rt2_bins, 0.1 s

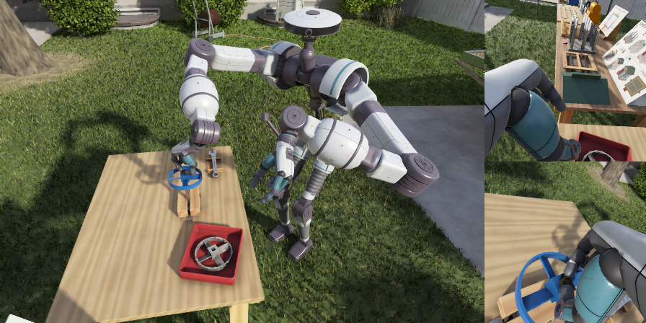R 780 2 1060, 0 0 -100, 19 -98 0, 7, tips 23 38 133, 27 75 136, 9 56 79. L 703 367 1175, 61 -19 -77, -29 -96 1, 34, tips 22 -21 153, 21 -95 154, 9 -54 93. Base. Camera 1174 859 1786, -51 -63 -59, -78 62 1

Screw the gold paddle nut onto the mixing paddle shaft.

0 129 128 129 128 128 166 228 128 125 129 128 131 128 128 128 130 128 128 128 128 128 128 182 128 128 128 128 128 128 128 128 128 128 128 128
